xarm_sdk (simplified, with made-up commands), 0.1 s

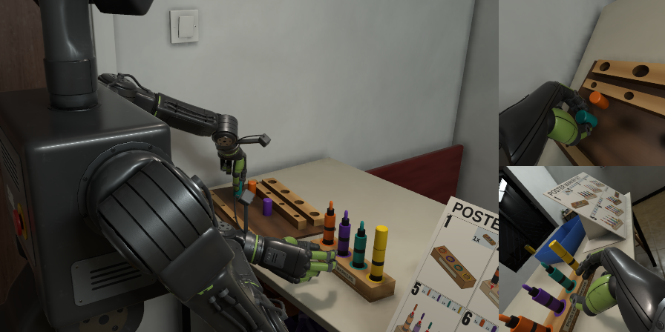R 505 35 844, 96 8 -28, 8 -100 0, 33, tips 15 23 124, 24 70 125, 6 71 125, -10 40 66, -22 39 59. L 577 501 810, 0 0 -100, -66 -75 0, 17, tips 16 -31 124, 24 -63 125, 6 -64 125, -10 -40 63, -21 -40 56. Base. Camera -148 -699 1405, 50 79 -36, 85 -53 2
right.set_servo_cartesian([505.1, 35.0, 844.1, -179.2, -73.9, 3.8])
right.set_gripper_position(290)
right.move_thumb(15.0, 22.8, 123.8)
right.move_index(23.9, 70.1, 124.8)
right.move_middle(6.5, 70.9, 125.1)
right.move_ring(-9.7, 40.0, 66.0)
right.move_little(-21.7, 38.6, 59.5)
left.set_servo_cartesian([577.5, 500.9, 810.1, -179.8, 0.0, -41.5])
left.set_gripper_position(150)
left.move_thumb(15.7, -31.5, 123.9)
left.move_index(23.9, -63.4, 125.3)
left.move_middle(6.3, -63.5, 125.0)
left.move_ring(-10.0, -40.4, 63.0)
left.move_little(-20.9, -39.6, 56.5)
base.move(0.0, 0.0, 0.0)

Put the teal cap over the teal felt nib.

right.set_servo_cartesian([504.8, 35.0, 844.3, -179.2, -74.0, 3.9])
right.set_gripper_position(289)
right.move_thumb(14.9, 22.9, 123.8)
right.move_index(24.0, 70.8, 124.8)
right.move_middle(6.4, 71.2, 125.0)
right.move_ring(-9.7, 40.3, 65.4)
right.move_little(-21.6, 38.6, 59.5)
left.set_servo_cartesian([578.4, 487.3, 840.4, -180.5, -0.4, -44.5])
left.set_gripper_position(20)
left.move_thumb(16.4, -47.2, 119.4)
left.move_index(22.7, -55.5, 123.1)
left.move_middle(6.1, -55.6, 122.1)
left.move_ring(-10.1, -40.5, 60.7)
left.move_little(-20.9, -39.6, 54.5)
base.move(0.2, 0.0, 0.0)
